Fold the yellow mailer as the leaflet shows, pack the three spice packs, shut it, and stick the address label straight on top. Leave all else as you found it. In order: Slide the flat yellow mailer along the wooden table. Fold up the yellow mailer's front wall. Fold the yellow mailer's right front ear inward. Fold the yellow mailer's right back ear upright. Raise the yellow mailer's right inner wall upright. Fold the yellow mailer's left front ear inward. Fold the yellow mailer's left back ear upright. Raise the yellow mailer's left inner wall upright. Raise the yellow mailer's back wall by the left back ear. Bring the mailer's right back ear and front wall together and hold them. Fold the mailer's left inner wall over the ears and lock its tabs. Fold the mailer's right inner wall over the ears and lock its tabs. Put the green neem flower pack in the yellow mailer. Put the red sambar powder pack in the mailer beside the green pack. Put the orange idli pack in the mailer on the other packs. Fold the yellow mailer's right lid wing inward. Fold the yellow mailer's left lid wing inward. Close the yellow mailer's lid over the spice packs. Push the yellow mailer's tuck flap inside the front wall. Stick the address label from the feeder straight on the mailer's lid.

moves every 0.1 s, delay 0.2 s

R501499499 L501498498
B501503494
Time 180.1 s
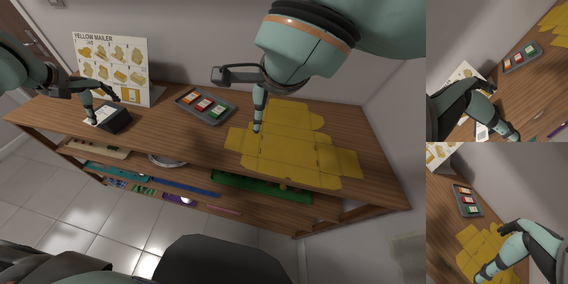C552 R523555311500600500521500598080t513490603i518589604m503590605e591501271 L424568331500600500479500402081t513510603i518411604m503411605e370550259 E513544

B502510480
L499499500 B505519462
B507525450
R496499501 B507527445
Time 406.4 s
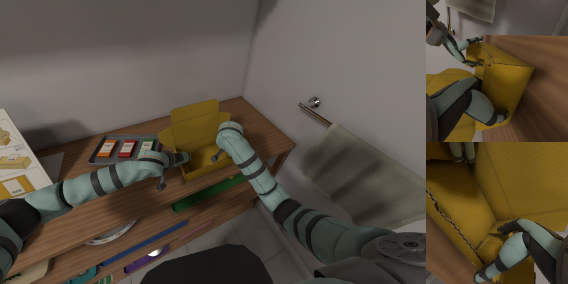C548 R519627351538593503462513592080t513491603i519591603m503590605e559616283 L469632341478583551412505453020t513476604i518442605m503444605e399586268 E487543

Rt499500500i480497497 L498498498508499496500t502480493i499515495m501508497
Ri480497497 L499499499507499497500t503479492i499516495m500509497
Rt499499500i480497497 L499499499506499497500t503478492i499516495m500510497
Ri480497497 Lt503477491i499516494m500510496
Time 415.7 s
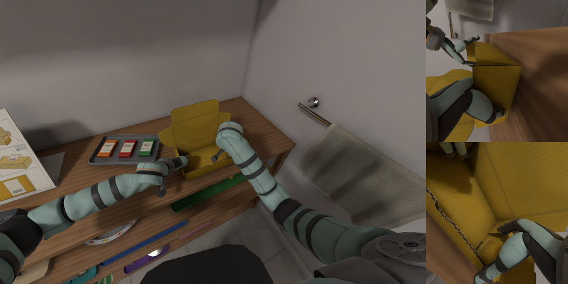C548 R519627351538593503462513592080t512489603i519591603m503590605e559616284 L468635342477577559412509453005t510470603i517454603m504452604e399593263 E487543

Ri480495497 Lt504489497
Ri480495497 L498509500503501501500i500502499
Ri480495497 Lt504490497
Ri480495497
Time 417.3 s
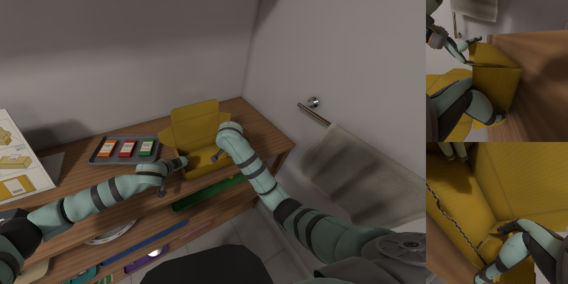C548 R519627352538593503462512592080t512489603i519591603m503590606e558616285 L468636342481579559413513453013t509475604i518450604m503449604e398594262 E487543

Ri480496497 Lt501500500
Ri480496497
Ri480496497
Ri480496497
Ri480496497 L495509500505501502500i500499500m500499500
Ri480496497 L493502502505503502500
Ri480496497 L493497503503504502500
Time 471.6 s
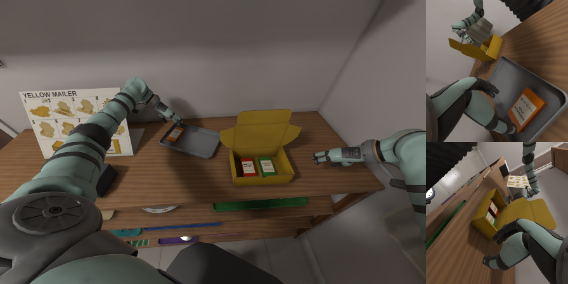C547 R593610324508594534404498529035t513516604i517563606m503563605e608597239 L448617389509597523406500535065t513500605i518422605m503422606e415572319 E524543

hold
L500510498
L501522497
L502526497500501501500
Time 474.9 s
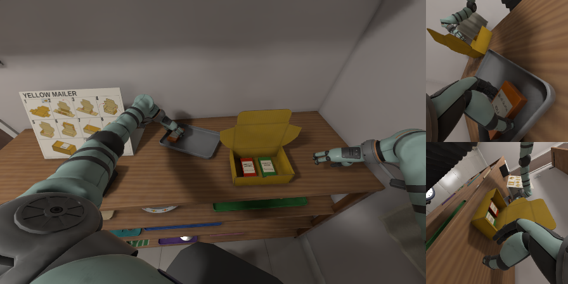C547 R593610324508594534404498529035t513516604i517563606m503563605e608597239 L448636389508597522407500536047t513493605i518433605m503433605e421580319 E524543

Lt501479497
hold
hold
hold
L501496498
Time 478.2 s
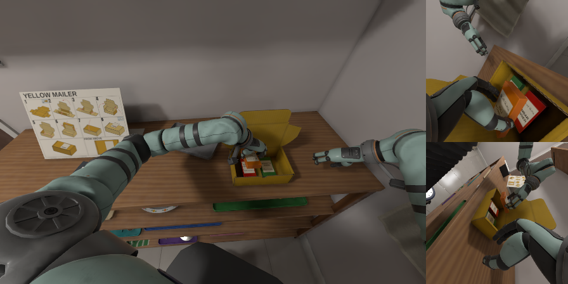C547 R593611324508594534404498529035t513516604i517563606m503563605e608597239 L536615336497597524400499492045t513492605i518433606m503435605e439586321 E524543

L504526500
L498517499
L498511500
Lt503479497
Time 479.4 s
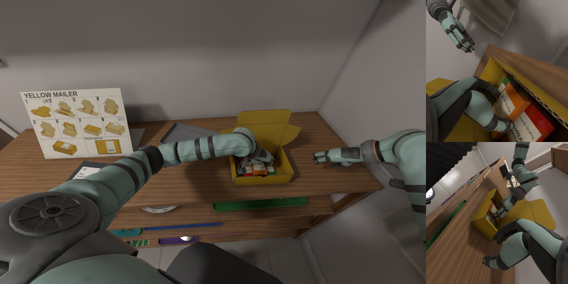C547 R593611325508594534404498529035t513516604i517563606m503563605e608597240 L543630338500597525400501495047t512494604i518434605m503436603e448594318 E524543

Lt500501500i500497500m500497501
Lt500504500i500494500m500494501
Lt501505500i500492500m500490501
Lt501503500m500493501
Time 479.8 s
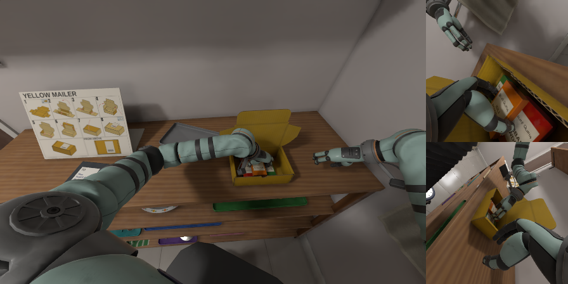C547 R592611324508594534404498529035t513516604i517563606m503563605e608597239 L543631337499597524400500495052t512497604i518431605m503432604e448594317 E524543

Lt501499500
hold
Lt500498500
hold
L499498499
R499498497500501501500 L499495499
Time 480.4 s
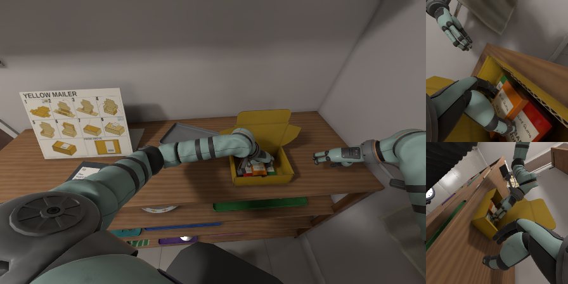C547 R593611324508594534404498529035t513516604i517563606m503563605e608597239 L543631337499597524400500495062t513498604i518424605m503424605e448594317 E524543

R497497489499506506500 L499478500
R494495479499512512500 L500460498
R493494473499515515500 L499456487500502497500
R492494472498515516500 L498460476500504494500
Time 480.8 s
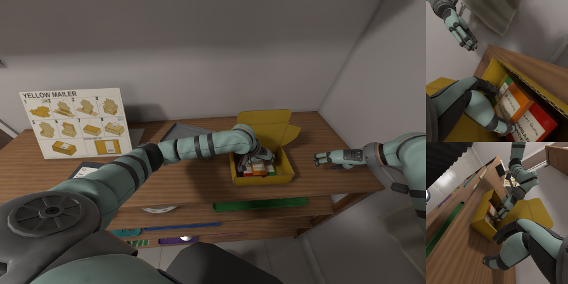C547 R592610321504595532407492535035t513516604i517563606m503563605e609598236 L543625337499597524400500495061t513498604i518424605m503424605e448592318 E524543

R492494473498515516500 L497469465500506492500e492502499
R492495475498515515500 L496480459499507491500
R495497484498509509500 L497490471499505493500
R498498494499503503500 L498496489
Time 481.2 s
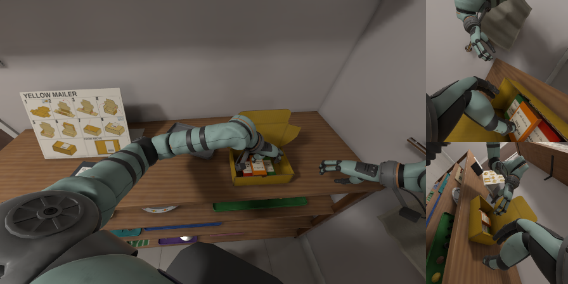C547 R588608309489594531422472557035t513516604i517563606m503563605e609605222 L542609326510596524401510502061t513498604i518424605m503424605e445588321 E524543

hold
hold
hold
hold
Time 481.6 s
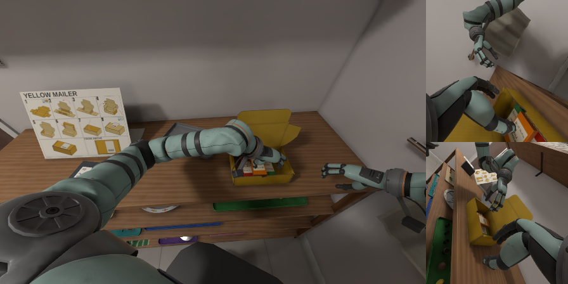C547 R588608306486594530427469561035t513516604i517563606m503563605e608607217 L542608321515596523401514505061t513498604i518424605m503424605e443590320 E524543

L498499498
R499499498
R499499499e496503502
Re497502503
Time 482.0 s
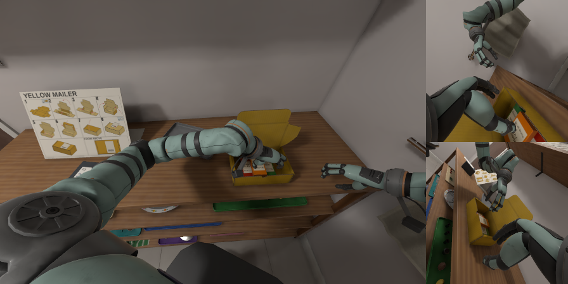C547 R587608306486594530427469561035t513516604i517563606m503563605e608607217 L542608321515596523401514505061t513498604i518424605m503424605e443590320 E524543

L499499499
hold
B500499503
B501495514
L499499499 B503489530
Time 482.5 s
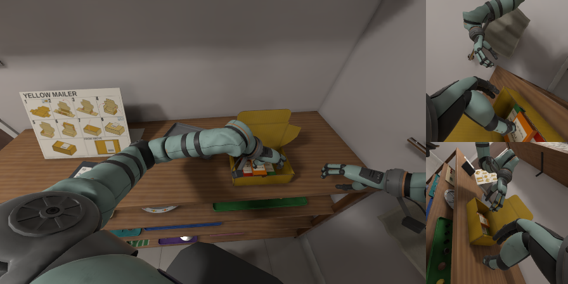C547 R587608306486594530427469561035t513516604i517563606m503563605e608608217 L542608321515596523401514505061t513498604i518424605m503424605e443590319 E524543

B504484546
B505481557
B506479563
B506478565
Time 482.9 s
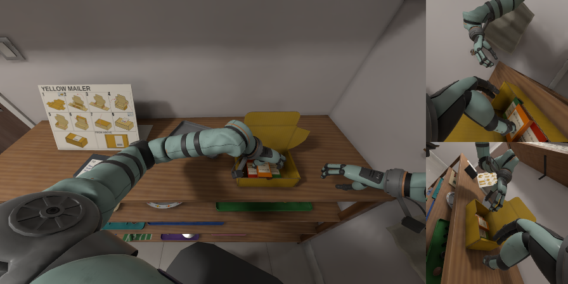C547 R588608306486594530427470561035t513516604i517563606m503563605e608608217 L542608321515596523401514505061t513498604i518424605m503424605e444590319 E524543

B506479562
B505482553
B503486541
B502491526
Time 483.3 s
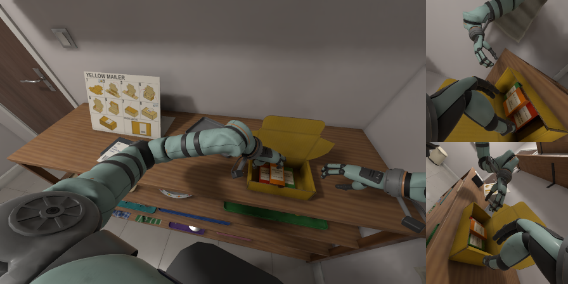C547 R587608306486594530427469561035t513516604i517563606m503563605e607607218 L542608321515596523401514505061t513498604i518424605m503424605e443590320 E524543

hold
hold
B500500500
E488501
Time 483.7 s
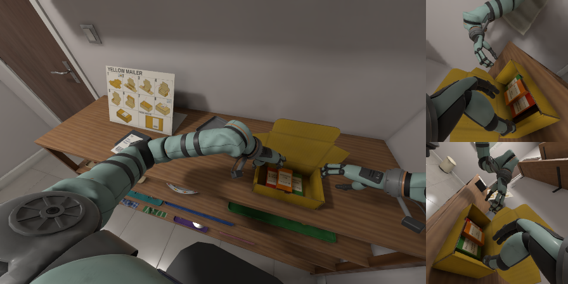C547 R587608306486594530427469561035t513516604i517563606m503563605e607607217 L541608321515596523401514505061t513498604i518424605m503424605e442590320 E524543

E462503
E429505
E403507
E393507
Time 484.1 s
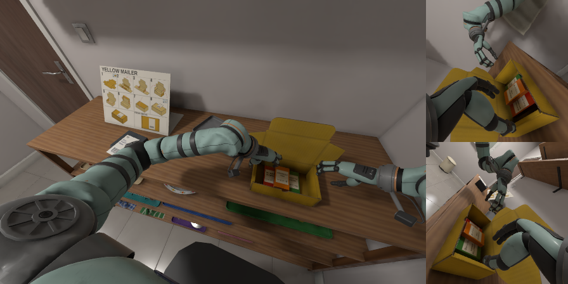C548 R583608311484594529424469557035t513516604i517563606m503563605e608607223 L537608323514596524401514500061t513498604i518424605m503424605e438590316 E521543

E405506
E434504
hold
hold
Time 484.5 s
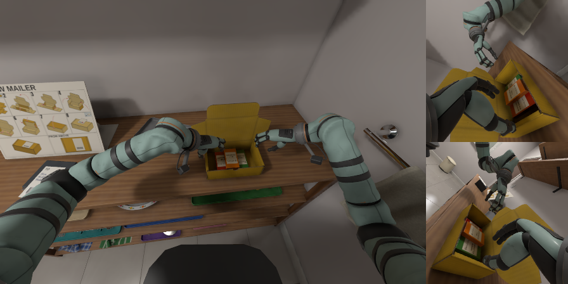C550 R541607337473594520407469521035t513516604i517563606m503563605e600607268 L494607329502596528410514459061t513498604i518424605m503424605e407589282 E497545

hold
hold
hold
hold
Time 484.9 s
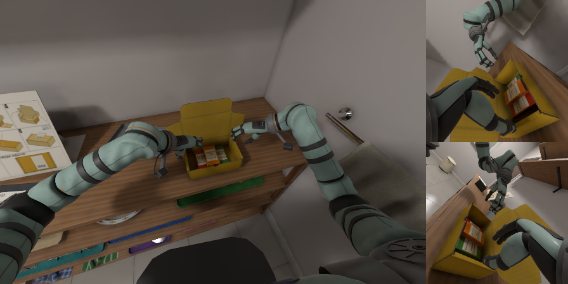C550 R527607341471594517405469509035t513516604i517563606m503563605e594606279 L482607328499596528416514448061t513498604i518424605m503424605e401589271 E490545

R502490510498496498500t500501500i500497500m500498500 L509501503500504502500t500499500i500501500m500501500
R505482521495493495500t500505500i500493500m500495500 L518503506500507504500t500493500i500506500m500507500
R506480525494492494500m500495500 L521504509499508504500t500488500i500512500m500512500
R506479524494492495500t500505500i500494500m500494500 L521504509499508504500t500488500i500512500m500512500
R506479523494493494500t500504500m500495500 L521503508500508504500t500489500i500512500m500512500
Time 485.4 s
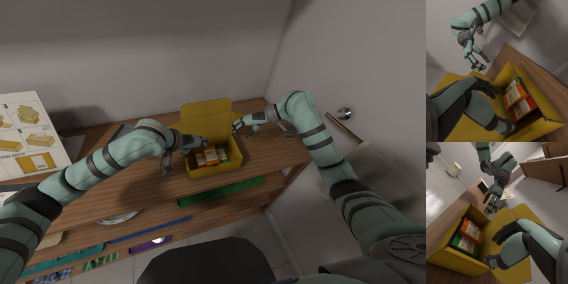C550 R529602348475596510403474504029t513518604i517559606m503560606e595600287 L487609330497596527412510454054t513495605i518428605m503428605e404588274 E490545

R506478523495493494500t500502500m500499500 L521504506500508504500t500490500i500506500m500505500
R505478523495492495500t500508498i500494498m500497499 L519505507500507504500t500492500i500506500m500505500
R504479523495492495500t500501500i501500500m500499500 L517507508500507504500t500497500m500504500
R503481525495492494500t500504499i500498499m500498499 L511512509500505502500m500501500
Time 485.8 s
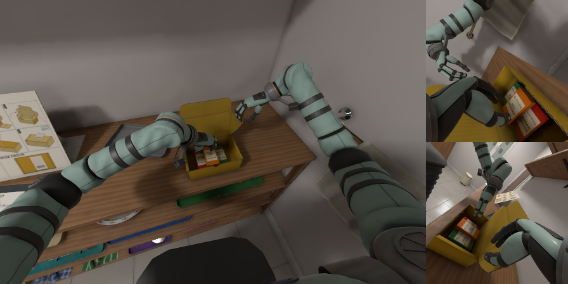C550 R532594358482598498402482494020t513522604i517554606m503556605e592584301 L496611334494596526406504465028t513481605i518440606m503440605e413586280 E490545

R501484526495493494500t500499501i500503501m500500501 L506516510500503501500t500493498i499506498m500503499
R493496523497496496500i500502500m501500500 L500518509t500498499i499502499m500501499
R488509518500498498500m500501500 L497518507t501492498i500505499m500503499
R492521508t500499500 L498516503t501489497i500507498m500504499
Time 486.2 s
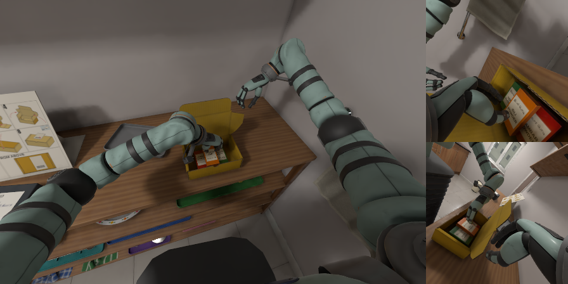C550 R533587369490599488402488484016t513525604i517553605m503554605e580567313 L501618338492596526404500472019t513476604i518446605m503443605e420586283 E490545

R498529498501500499500 L499514500t501488497i500508498m500504499
R502532495 L500513499t499506502i500495501m500498501
R503531495m500499500 L501512499
R501518496 L500507499i500492502
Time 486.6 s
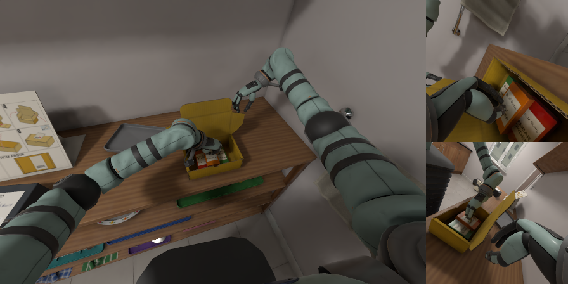C550 R531598373491599488402489482018t513524604i518554605m503555605e572566315 L500626340492596526404500472003t514466601i517453603m503447604e422589282 E490545

R500505498 Lt500508502i501490503
R499500500 Lt501510502i501489503
Lt501511502i501488503
Lt501512502i501486504
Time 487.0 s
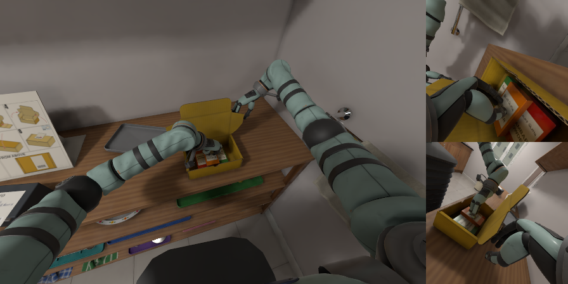C550 R531605373491599488402489482017t513524604i518554605m503554605e572571315 L500627341493596527404501472011t512471603i517451603m503444605e422590282 E490545

Lt501512502i501485504
R500498500 Lt502512502i501483504
R500499501 Li502482504
Lt503508502i502482504
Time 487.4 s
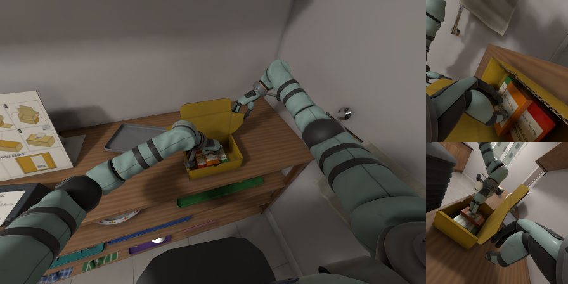C550 R531605373491599488402489482017t513524604i518554605m503554605e572571315 L500627341493596527404501472017t511477604i517450603m503444605e422590282 E490545

Li502481503
R500499500 Lt503503501i502481503
Li502481502
Lt503500500i502482502
Lt503499500i502482502
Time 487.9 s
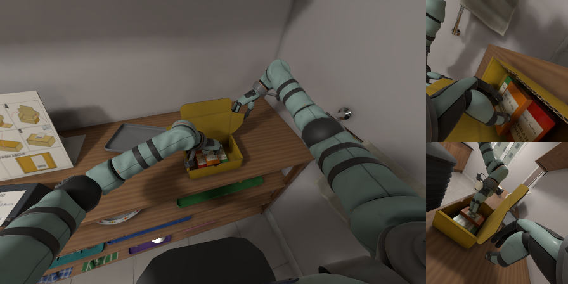C550 R531605373492599488402490482017t513524604i518554605m503554605e572570315 L500626341493596527404501472025t512483605i518446605m503444605e422590282 E490545

Lt499495499
R504499494500502501500 Lt498495499
R510500482500505504500 Lt498495499
R512502474500508506500 Lt498495499
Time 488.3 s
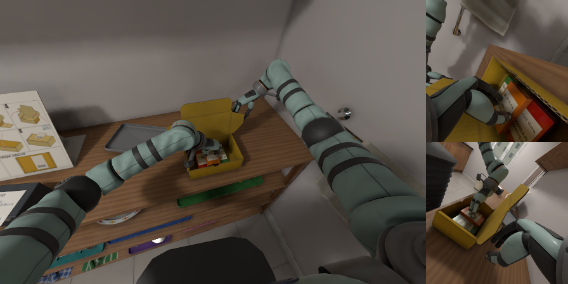C550 R532605373491599488402489483017t513524604i518554605m503554605e572570315 L500626341494596527404502472026t514482605i518444606m503444605e422590282 E490545

R508503473501510507500 Lt499495499i502484501
R502502476502510508500e525530473
R497500479502510507500e517527475 Lt501500500i502485501
R492497481503510506500 Lt500501500i502485501
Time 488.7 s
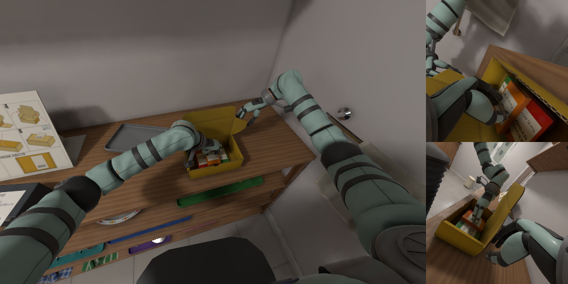C550 R534606362482598492402482496017t513524604i517554605m503554605e587583305 L500626341494596527404502472021t512477604i518443606m503444605e422590282 E490545

R489496484505509506500i501502501
R488495487506509506500
R486495489505510505500i501503501
R484495492504511505500 Lt500499500i501491501
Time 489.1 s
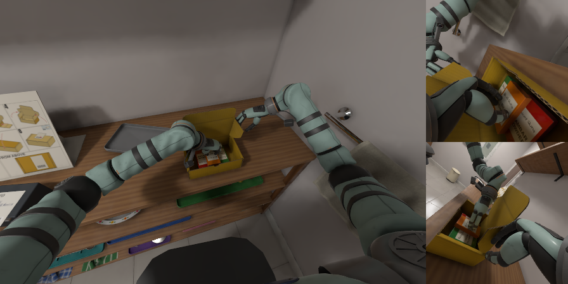C550 R531605355473596502404473509016t513524604i517552605m503554605e594593295 L500626341494596527404502472021t513477604i518443605m503444605e422591282 E490545

R481495494504511505500i501503500m501504501 Lt501494499i500500501m500502499
R483495496503508503500m501506501 Lt502488497i500505499m500504499
Ri500502500m501508502 Lt503483495i500507498m501505498
Rm501508502 Lt502488497i500503500
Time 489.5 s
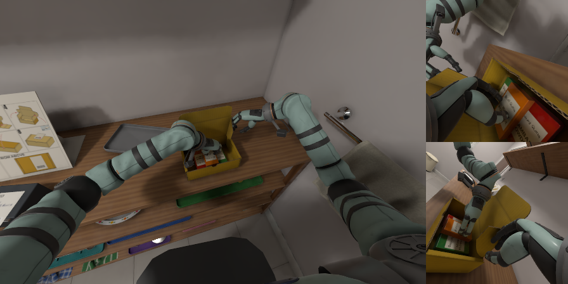C550 R525603353467593513410465524015t513524604i518555605m503549604e593601288 L500627341493596527404501472019t511477604i517447604m503445605e421590282 E490545

Ri499499500 Lt501497500i500499501m500501500
Lt500505502i500495503m500498501
Lt500507502i501494503
Lt500508502i501493503m500497501
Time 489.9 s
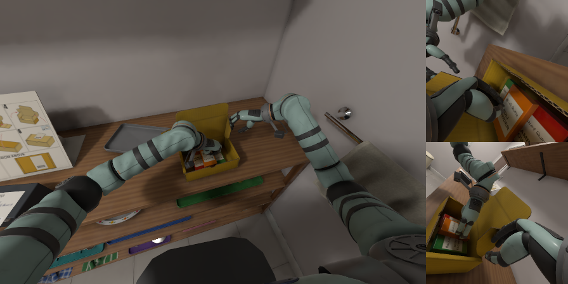C550 R524603353467593514410464525019t513524604i518555606m503556606e593602287 L500627341493596527404501472001t513464601i517454601m504448604e422591282 E490545

Lt500508502i501492503
R490499499501501500500m501501500 Lt500508502
R477499498502502501500 Li500491503
R472498499502504502500 Lt500508502m500499500
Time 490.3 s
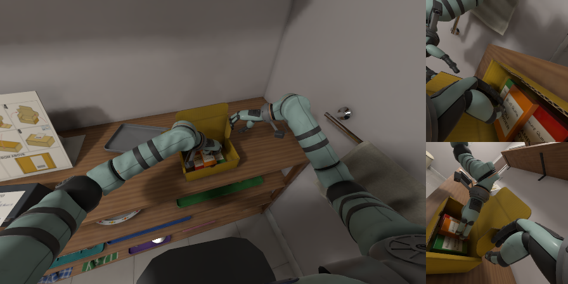C550 R524603353467593514410464525018t513524604i518555605m504556606e593602287 L500627341493596527404501472005t513468602i517454602m504445605e422591282 E490545

R477498503503508503500m500501500
R482498506503511503500e482512496 L498505499
R485498508503511503500e481512497 Lt501507502
R486499511503511503500
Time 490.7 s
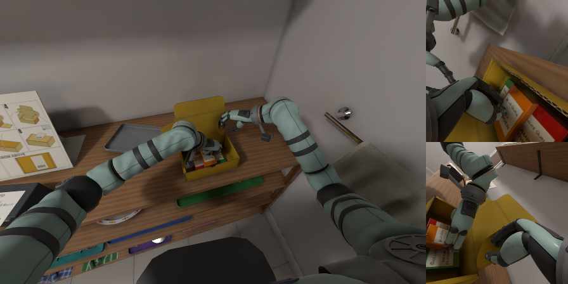C550 R515602354464591521415459533018t513524604i518555605m504555605e588605287 L500627341493596527404501472008t512470602i517453602m504444605e422591282 E490545

R485499514503511503500
R488499513502509502500m499502500
hold
R498499501501501500500
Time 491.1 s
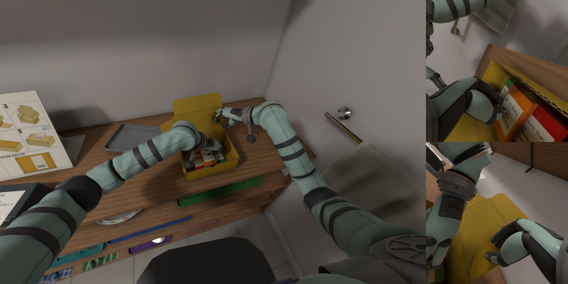C550 R509602359464588530423454544018t513524604i518555605m504554605e580609286 L500627341493596527404501472009t512470602i517453602m504444605e422590282 E490545

hold
R504500497499496499500m500502501
R511499490497489497500
R517499487496485495500
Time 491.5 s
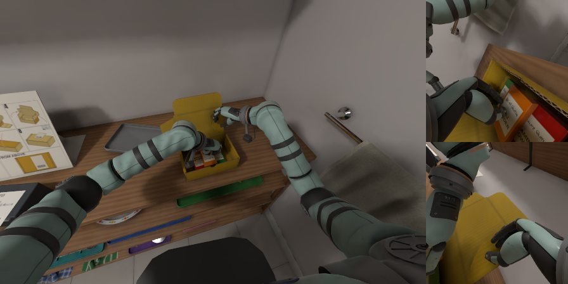C550 R508602360465588531424453545018t513524604i518555605m503555605e578610286 L500627341493596527404501472009t512470602i517453602m504444605e422590282 E490545

R520500489496484495500
R520501492496483495500
R520502494496483494500
R525502499496484494500m500500501e511483510
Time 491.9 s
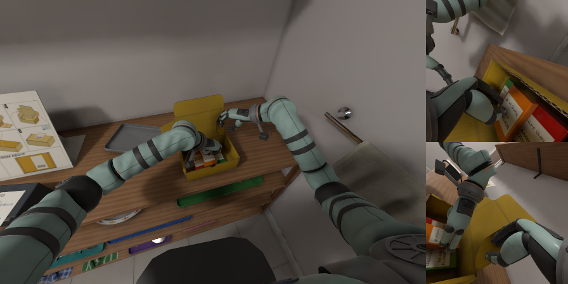C550 R516602355465592519413461529018t513524604i518555605m503556605e587605288 L500627341493596527404501472009t512470602i517453602m504444605e422590282 E490545

R533501506497486495500m500499500
R529500508498490497500
R514499504
hold
